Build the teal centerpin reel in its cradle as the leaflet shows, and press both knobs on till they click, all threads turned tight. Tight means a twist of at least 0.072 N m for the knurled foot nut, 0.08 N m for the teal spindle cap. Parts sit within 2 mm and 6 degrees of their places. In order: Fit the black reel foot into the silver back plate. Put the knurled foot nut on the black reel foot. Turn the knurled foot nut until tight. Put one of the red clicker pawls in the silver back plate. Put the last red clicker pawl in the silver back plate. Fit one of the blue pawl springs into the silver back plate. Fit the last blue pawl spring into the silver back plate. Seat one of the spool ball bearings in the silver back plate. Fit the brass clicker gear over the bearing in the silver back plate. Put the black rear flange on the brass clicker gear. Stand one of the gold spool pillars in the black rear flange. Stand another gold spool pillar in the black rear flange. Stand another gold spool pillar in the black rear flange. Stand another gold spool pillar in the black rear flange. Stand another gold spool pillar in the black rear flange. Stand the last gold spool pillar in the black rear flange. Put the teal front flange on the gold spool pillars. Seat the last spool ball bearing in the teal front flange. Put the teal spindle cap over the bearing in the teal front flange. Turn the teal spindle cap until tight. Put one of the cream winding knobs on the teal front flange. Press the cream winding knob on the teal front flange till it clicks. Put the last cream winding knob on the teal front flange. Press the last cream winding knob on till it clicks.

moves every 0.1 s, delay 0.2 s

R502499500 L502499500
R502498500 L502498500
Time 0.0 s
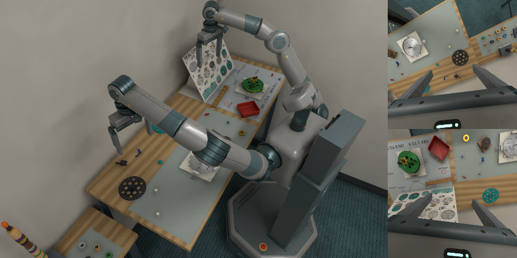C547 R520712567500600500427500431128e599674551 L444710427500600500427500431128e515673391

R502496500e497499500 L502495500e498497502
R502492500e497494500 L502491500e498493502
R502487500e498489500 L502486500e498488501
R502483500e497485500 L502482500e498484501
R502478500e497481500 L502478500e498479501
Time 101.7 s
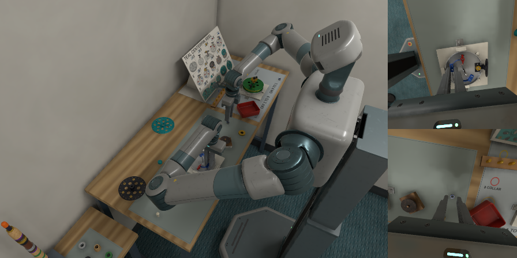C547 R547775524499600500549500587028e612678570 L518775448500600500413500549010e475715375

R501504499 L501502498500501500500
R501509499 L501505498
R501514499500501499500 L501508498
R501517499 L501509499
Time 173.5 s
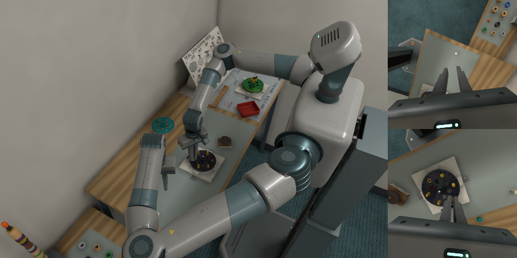C547 R499772454500600500414500450007e538677525 L468742396500600500400500499027e473678312

R502499502
hold
hold
hold
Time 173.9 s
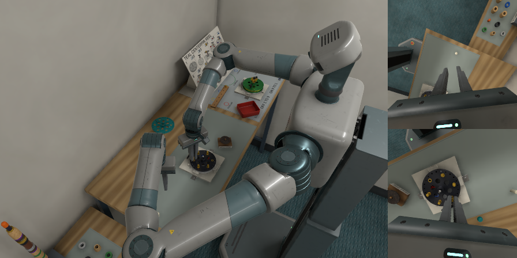C547 R499772455500600500414500450007e538677525 L468742396500600500400500499027e473678312

R502501501
R503504500
R504507500
R503508500
R502506500
hold
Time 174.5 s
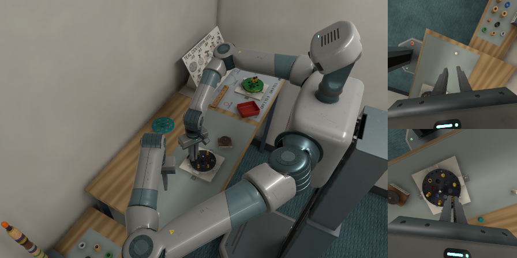C547 R500773455500600500414500450007e538677525 L468742396500600500400500499027e473678312

hold
hold
hold
R502499501500500500510
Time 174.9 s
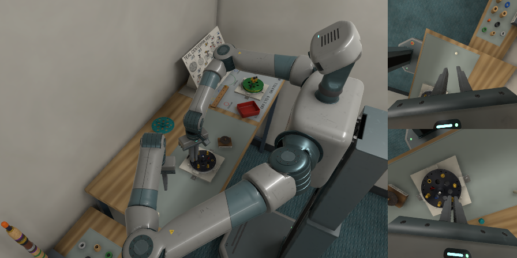C547 R500775455500600500414500450007e538679525 L468742396500600500400500499027e473678312

R502499501500500500507
hold
hold
R501494500
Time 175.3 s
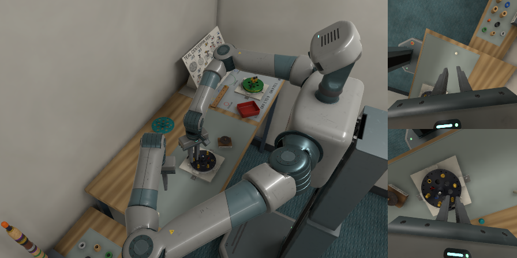C547 R500775455500600500414500450015e538679525 L468742396500600500400500499027e473678312

R501484500
R502468504500501500500
R505451511500502500500
R511448529500506500500
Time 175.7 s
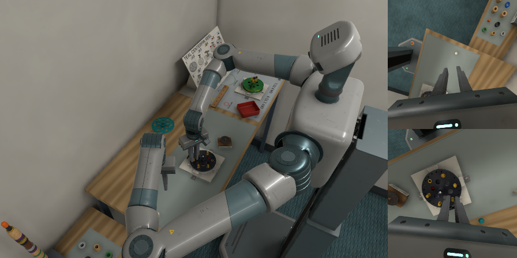C547 R500774455500600500414500450014e538678525 L468742396500600500400500499027e473678312

R520458553500512500500
R526473573500517500506
R531486585500521500500e560485562
R532493590500524500500
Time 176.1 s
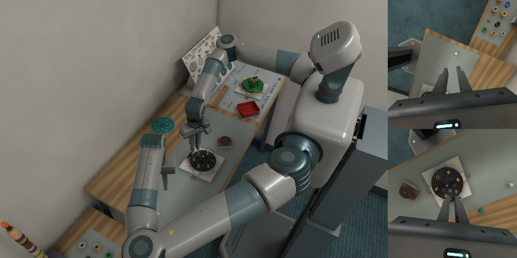C547 R502760462499600500411500454014e543668533 L468742396500600500400500499027e473678312

R533498591500527500500
R533500590500529499500
R533502590500531499500
R533504591500532499500e573498537
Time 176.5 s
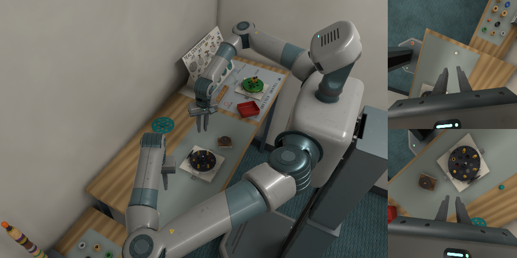C547 R511756489499600500403499477020e563665552 L468742396500600500400500499027e473678312

R533505591501534500500
R533506592501534500500
R533507591501534500500
R533507591500534500500
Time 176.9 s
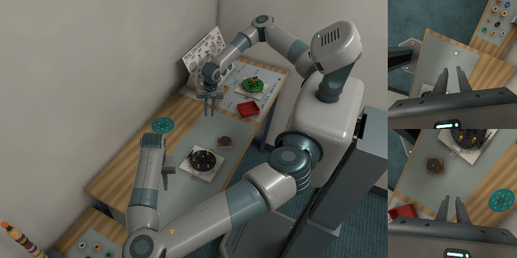C547 R521757517500600500401500511020e587664565 L468742396500600500400500499027e473678311

R532508591500533500500e555503511
R532509591501532500500e549500508
R532510591501531500500
R533511590501529500500
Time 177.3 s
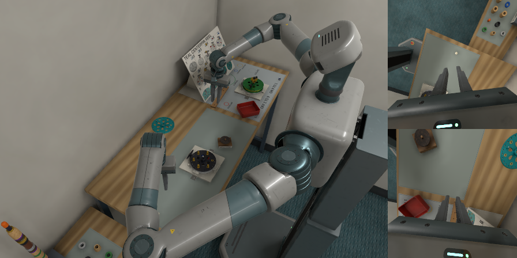C547 R531760545500600499411500546020e608665571 L468742396500600500400500499027e473678311

R532511590501528500500
R532513588501525500500
R531516585501522500500
R526519571501516500500e504509499
